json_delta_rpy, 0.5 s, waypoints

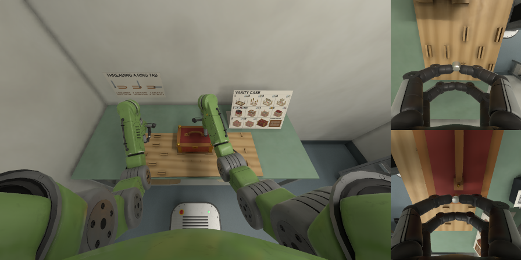R 557 -82 184, -1 -10 -100, 100 2 -1, 8, tips 19 -12 130, 18 12 130, -18 4 131, -18 -7 130. L 511 302 186, -1 0 -100, -100 -1 1, 7, tips 18 12 130, 18 -11 130, -18 -7 130, -18 5 131. Base. Head 0 56. Camera 107 2 877, 56 0 -83, 0 -100 0

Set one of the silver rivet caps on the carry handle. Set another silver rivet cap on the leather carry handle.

{"right": {"position": {"x": 6.4, "y": 9.2, "z": -24.3}, "rotation": {"roll": 0.6, "pitch": -0.8, "yaw": -0.4}, "grip": 0.00, "thumb": {"thumb_x": -0.1, "thumb_y": 6.5, "thumb_z": -3.3}, "index": {"index_x": 0.0, "index_y": -9.5, "index_z": -5.6}, "middle": {"middle_x": 0.0, "middle_y": -10.6, "middle_z": -6.4}, "ring": {"ring_x": 0.0, "ring_y": 10.9, "ring_z": -6.2}}, "left": {"position": {"x": -0.8, "y": 0.1, "z": 0.6}, "grip": 0.00, "thumb": {"thumb_x": 0.1, "thumb_y": -2.7, "thumb_z": -1.3}, "index": {"index_x": 0.0, "index_y": 4.5, "index_z": -2.1}, "middle": {"middle_x": 0.0, "middle_y": 5.6, "middle_z": -3.1}, "ring": {"ring_x": 0.0, "ring_y": -6.4, "ring_z": -3.2}}, "base": {"forward": -0.1, "left": 0.0, "turn_left": 0.0}, "head": {"pan": 0.2, "tilt": 0.0}}
